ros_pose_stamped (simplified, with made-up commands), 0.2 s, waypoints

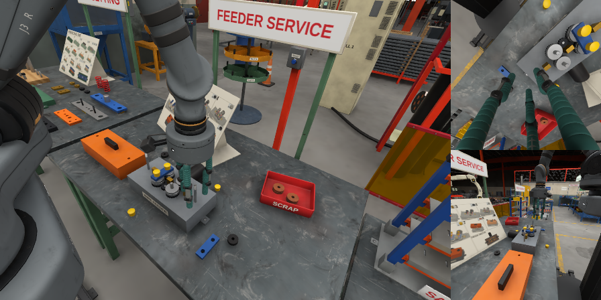R 412 19 959, 1 1 -100, -12 99 1, 50. Base. Camera 178 -286 1385, 60 53 -60, 70 -71 7
pose: {position: {x: 0.4117, y: 0.0186, z: 0.9585}, orientation: {x: -0.061, y: 0.998, z: 0.003, w: 0.003}}
gripper: {position: 0.0502}
base: {forward: 0.0000, left: 0.0000, turn_left: 0.000}

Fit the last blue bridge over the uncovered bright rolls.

pose: {position: {x: 0.4056, y: -0.0185, z: 0.9265}, orientation: {x: -0.060, y: 0.998, z: -0.001, w: 0.002}}
base: {forward: 0.0000, left: -0.0001, turn_left: 0.000}
